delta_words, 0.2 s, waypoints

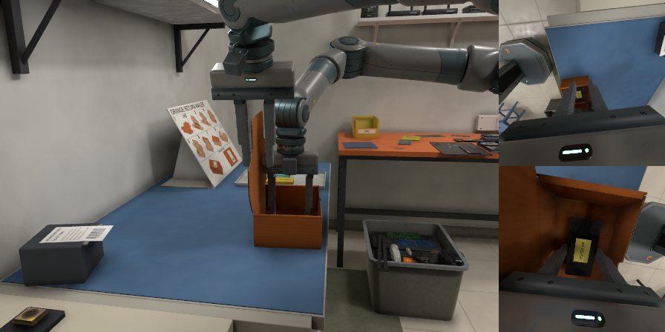R 93 350 918, 0 100 0, 99 0 -15, 72. L 13 147 687, 5 95 31, -99 0 15, 29. Base. Camera 374, 0 23 97, 100 2 0

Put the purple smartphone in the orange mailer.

R down 4 tipaway 0 close 6 L right 0 tipaway 0 B500500500
